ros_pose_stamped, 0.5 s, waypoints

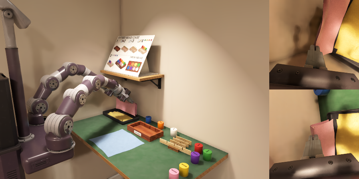R 707 68 149, 73 0 -68, -68 0 -73, 2. L 705 246 154, 74 0 -67, -67 0 -74, 2. Base. Camera -219 -1086 613, 62 75 -24, 77 -64 0
right_pose: {position: {x: 0.7072, y: 0.0676, z: 0.1489}, orientation: {x: -0.649, y: 0.648, z: -0.283, w: 0.281}}
right_gripper: {position: 0.0023}
left_pose: {position: {x: 0.7054, y: 0.2462, z: 0.1537}, orientation: {x: -0.645, y: 0.647, z: -0.288, w: 0.288}}
left_gripper: {position: 0.0023}
base: {forward: 0.0000, left: 0.0000, turn_left: 0.000}

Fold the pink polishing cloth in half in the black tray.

right_pose: {position: {x: 0.7214, y: 0.0672, z: 0.1401}, orientation: {x: -0.649, y: 0.647, z: -0.284, w: 0.282}}
right_gripper: {position: 0.0000}
left_pose: {position: {x: 0.7194, y: 0.2462, z: 0.1457}, orientation: {x: -0.643, y: 0.646, z: -0.290, w: 0.290}}
left_gripper: {position: 0.0005}
base: {forward: 0.0000, left: -0.0002, turn_left: 0.000}
